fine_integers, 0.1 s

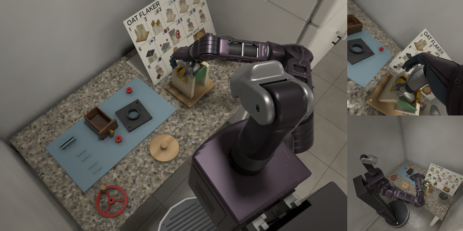R 505 -151 202, 3 -1 -100, 96 27 2, 42, tips 12 12 105, 20 66 105, 6 67 106, -8 34 56, -18 33 50. Base. Camera -40 212 1001, 42 -26 -87, -52 -85 0
50533,-15108,20172,18777,24891,173,4185,1235,1214,10450,1978,6634,10546,575,6684,10557,-848,3359,5551,-1818,3256,4999,0,0,0

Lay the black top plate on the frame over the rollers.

51250,-9369,18817,17795,25623,190,5633,1238,470,10475,1978,7434,10546,574,7315,10558,-852,3350,5553,-1753,3267,4937,-2,-2,-2
